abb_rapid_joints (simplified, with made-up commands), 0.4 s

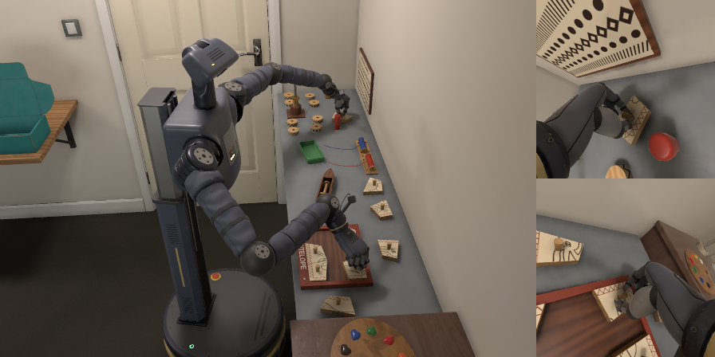R joints 54 41 -72 106 25 -94 94, 551 -219 823, 2 -2 -100, 82 -57 2, 12, tips 16 28 124, 15 65 125, 7 44 68, -10 41 60, -22 40 54. L joints 74 75 -109 40 109 -29 10, 455 804 817, 0 0 -100, -70 -72 0, 0, tips 15 -36 123, 16 -58 124, 6 -44 70, -10 -40 62, -21 -39 56. Torso joints 668. Base. Camera 527 -1388 1976, -17 80 -57, 98 17 -5
T_ROB_R: MoveAbsJ [54.1,41.4,-71.7,106.3,24.9,-94.0,93.5], v10, fine, tool0;
T_ROB_R: g_MoveTo 11.7;
T_ROB_R: Set_thumb [15.8,27.7,123.9];
T_ROB_R: Set_index [15.2,65.0,124.8];
T_ROB_R: Set_middle [6.5,43.7,68.4];
T_ROB_R: Set_ring [-9.8,41.3,60.0];
T_ROB_R: Set_little [-21.6,40.2,54.2];
T_ROB_L: MoveAbsJ [73.5,75.3,-108.6,39.6,109.0,-28.5,9.9], v10, fine, tool0;
T_ROB_L: g_MoveTo 0.1;
T_ROB_L: Set_thumb [15.2,-35.7,123.2];
T_ROB_L: Set_index [16.0,-57.8,124.3];
T_ROB_L: Set_middle [6.5,-43.7,70.1];
T_ROB_L: Set_ring [-9.6,-40.1,61.8];
T_ROB_L: Set_little [-20.6,-39.2,55.8];
Set_torso [667.8];
Set_base [0.0,0.0,0.0];

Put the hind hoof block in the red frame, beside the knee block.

T_ROB_R: MoveAbsJ [56.7,49.9,-68.7,113.5,31.2,-87.4,80.5], v150, fine, tool0;
T_ROB_R: g_MoveTo 13.5;
T_ROB_R: Set_thumb [14.7,26.8,124.8];
T_ROB_R: Set_index [15.1,67.1,125.8];
T_ROB_R: Set_middle [6.5,42.7,72.4];
T_ROB_R: Set_ring [-9.7,40.6,65.4];
T_ROB_R: Set_little [-21.4,39.5,58.3];
T_ROB_L: MoveAbsJ [87.7,82.1,-105.7,49.0,91.7,-40.0,16.6], v200, fine, tool0;
T_ROB_L: g_MoveTo 0.0;
T_ROB_L: Set_thumb [16.2,-44.4,121.1];
T_ROB_L: Set_index [16.9,-48.9,121.7];
T_ROB_L: Set_middle [6.6,-43.7,66.2];
T_ROB_L: Set_ring [-9.6,-40.1,58.8];
T_ROB_L: Set_little [-20.6,-39.2,53.8];
